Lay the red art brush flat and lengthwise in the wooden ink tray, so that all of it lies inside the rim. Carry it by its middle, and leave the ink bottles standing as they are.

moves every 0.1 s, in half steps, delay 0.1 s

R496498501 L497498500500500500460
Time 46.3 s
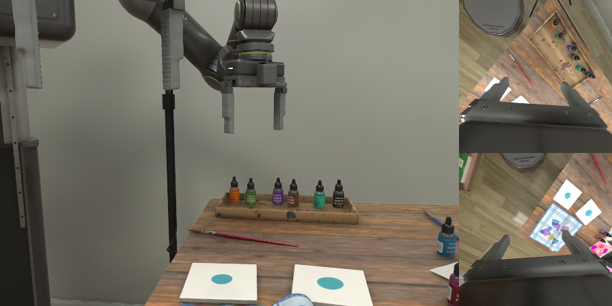C509 R473497329500600500582500557110e411466360 L512516423500600500582500557110e493482491

L496506498500496500460
L492516493500490500460
L489534486500482500500
L486554475499474498460
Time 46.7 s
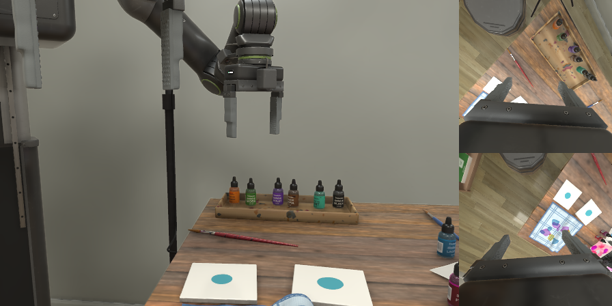C509 R473497329500600500582500557110e411466360 L511520422499600500578500563083e490487488

L484566469499468498460
L484570469500464500463
L483570470502464499500
L483572470502466499500
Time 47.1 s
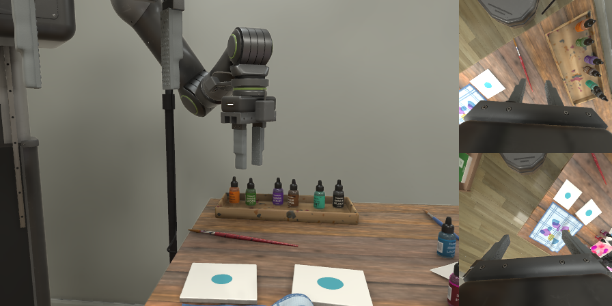C509 R473497329500600500582500557110e411466360 L508534416499600500561500579033e480497481

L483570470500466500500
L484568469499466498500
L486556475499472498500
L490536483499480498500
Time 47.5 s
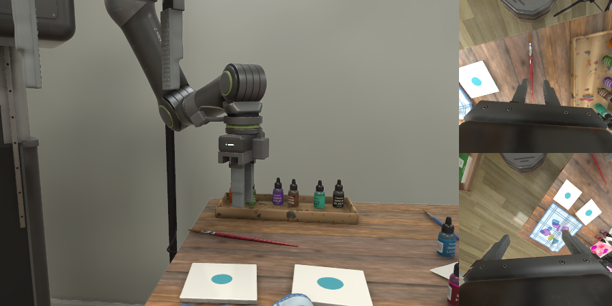C509 R473497329500600500582500557110e411466360 L505550409499600500539500592032e468506471

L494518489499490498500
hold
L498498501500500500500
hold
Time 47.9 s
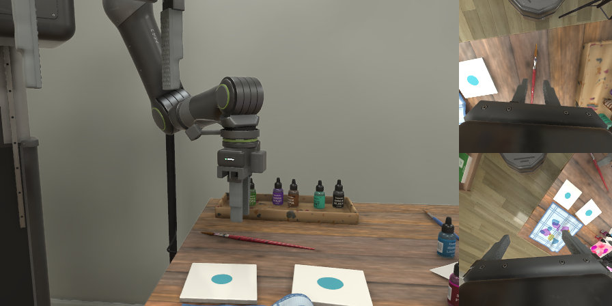C509 R473497329500600500582500557110e411466360 L504554407500600500533500595032e465508468

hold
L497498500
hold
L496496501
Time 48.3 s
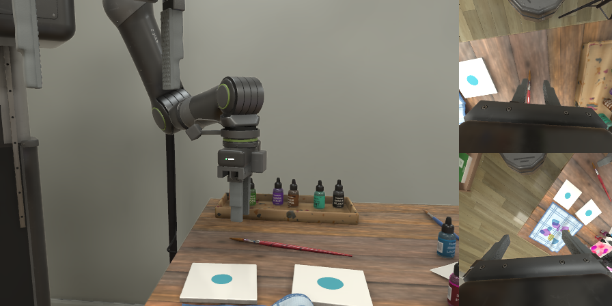C509 R473497329500600500582500557110e411466360 L504554407500600500533500595032e465508468

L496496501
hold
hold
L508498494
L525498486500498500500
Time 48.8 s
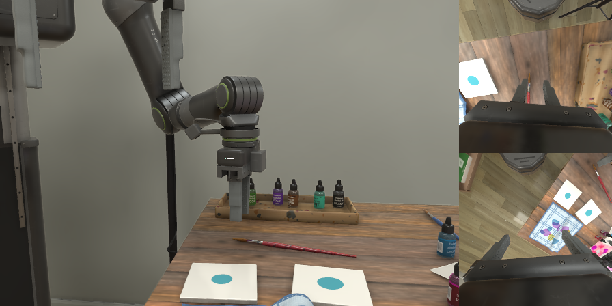C509 R473497329500600500582500557110e411466360 L504554407500600500533500595032e465508468

L551498474
L568500464
L576506461500498500500
L572514463
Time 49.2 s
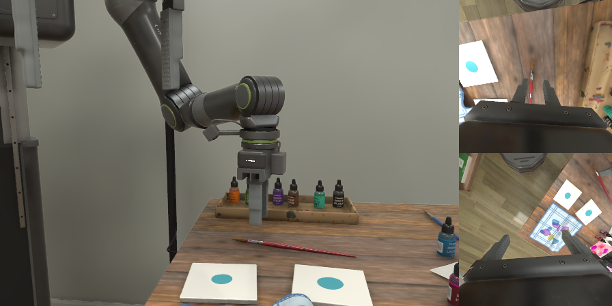C509 R473497329500600500582500557110e411466360 L514554402499600500532500595032e473505462

L545528476
L518538491
L502534499
L497522500
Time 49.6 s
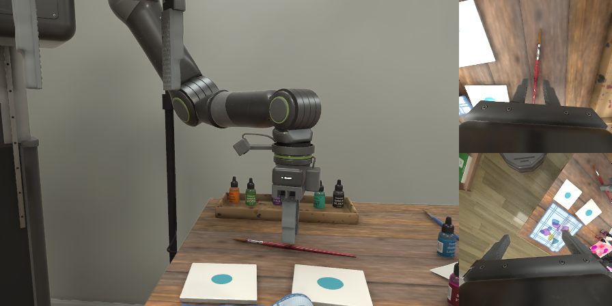C509 R473497329500600500582500557110e411466360 L526561396499600501531500595032e480501453

L497510500
hold
hold
L497498502499500498468
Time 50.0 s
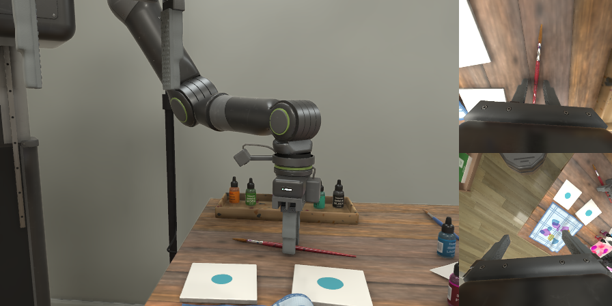C509 R473497329500600500582500557110e411466360 L526564396499600500531500595032e479501452

hold
hold
L497498500
hold
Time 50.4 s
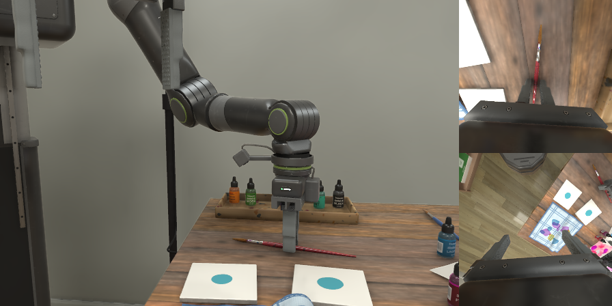C509 R473497329500600500582500557110e411466360 L526564396500600500531500595011e479502452

hold
hold
hold
L498486501
L498472501
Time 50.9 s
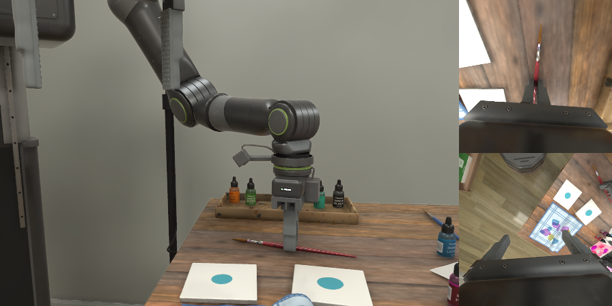C509 R473497329500600500582500557110e411466360 L525564396500600500531500595007e479502452

L499452506500498500500
L498438514500496500500
L500444543500494500500
L501462572501492502500
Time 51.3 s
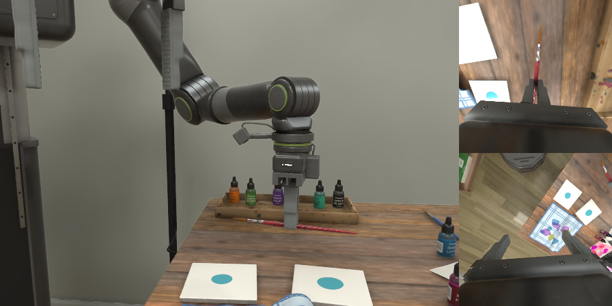C509 R473497329500600500582500557110e411466360 L526553398500600500529500596007e481501456

L505482594501490502500
L505494601500490500500
L505498604500488500500
L504500602500488500500
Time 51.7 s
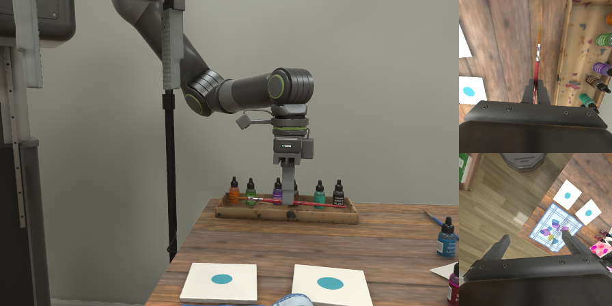C509 R473497329500600500582500557110e411466360 L528550422500600500520500598007e484495481

L503502595500490500500
L502504583500494500500
L502508559500496500500
L500512530
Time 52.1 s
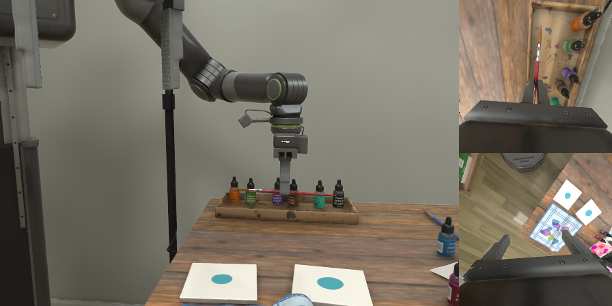C509 R473497329500600500582500557110e411466360 L529551439500600500515500599007e484488495

L498508511
hold
hold
L498498501
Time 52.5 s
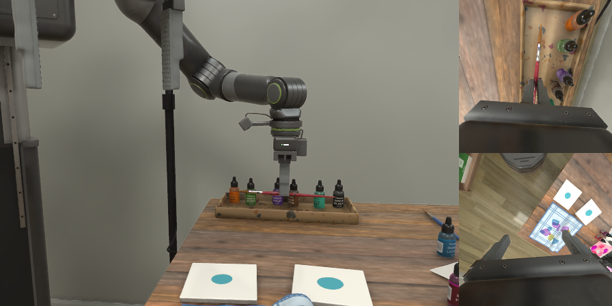C509 R473497329500600500582500557110e411466360 L529553441499600500515500599007e484487498

L498500501
L498510501
L497522500
L497532500
L497536500
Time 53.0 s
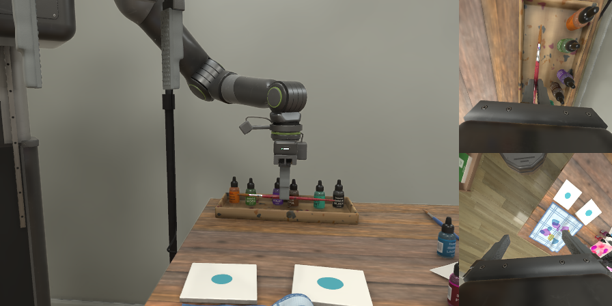C509 R473497329500600500582500557110e411466360 L529555441499600500515500599007e483488497

L497528500
L497518500
L498508501
hold
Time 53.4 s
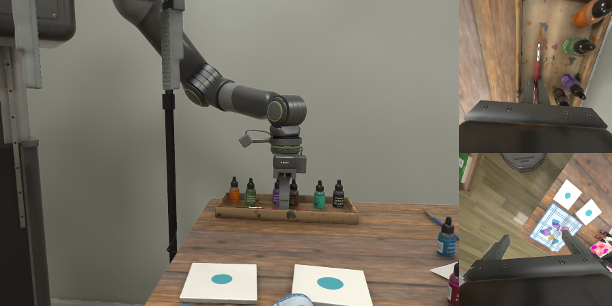C509 R473497329500600500582500557110e411466360 L529562441499600500515500599007e480492494

hold
L496498501500500500515
hold
hold
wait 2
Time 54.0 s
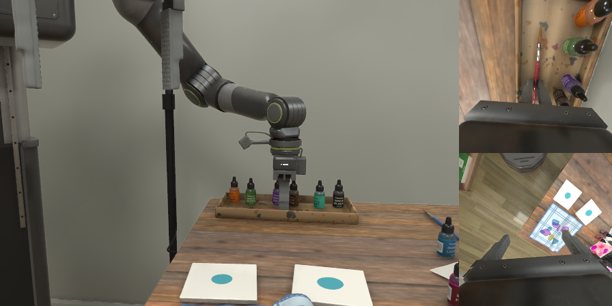C509 R473497329500600500582500557110e411466360 L529563441499600500515500599022e480492494

hold
L498496501
L498490501
L498480501
L497462500
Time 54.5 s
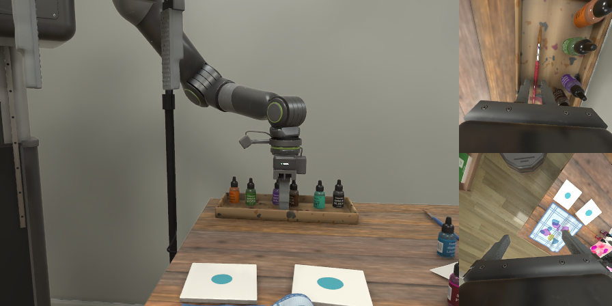C509 R473497329500600500582500557110e411466360 L529561441499600500515500599022e481491495

L497446500
L498430501
L498420501
L497422500
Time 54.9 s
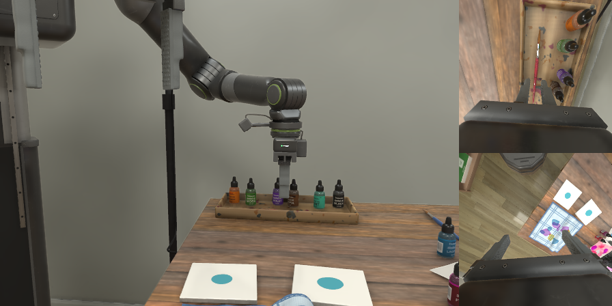C509 R473497329500600500582500557110e411466360 L529551441500600500515500599022e484486498

L497432500500500500528
L498452501
L498470501
L497486500
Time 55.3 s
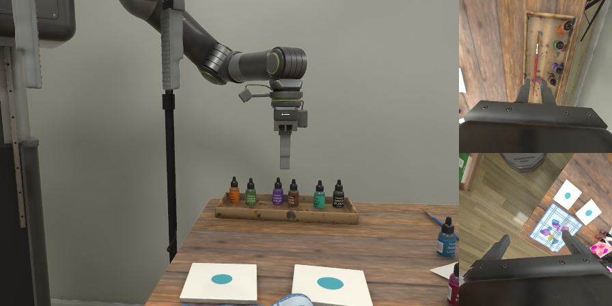C509 R473497329500600500582500557110e411466360 L529537441500600500515500599022e490476503

hold
L497498500
hold
hold
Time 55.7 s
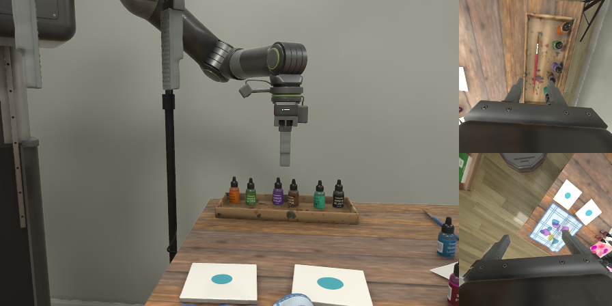C509 R473497329500600500582500557110e411466360 L529535441500600500515500599050e491475503

hold
hold
hold
hold
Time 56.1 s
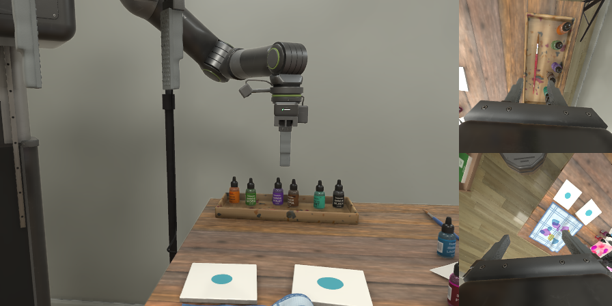C509 R473497329500600500582500557110e411466360 L529535441500600500515500599050e491475503

hold
hold
hold
hold
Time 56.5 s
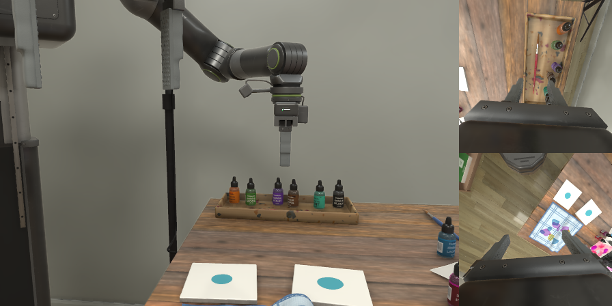C509 R473497329500600500582500557110e411466360 L529535441500600500515500599050e491475503

done
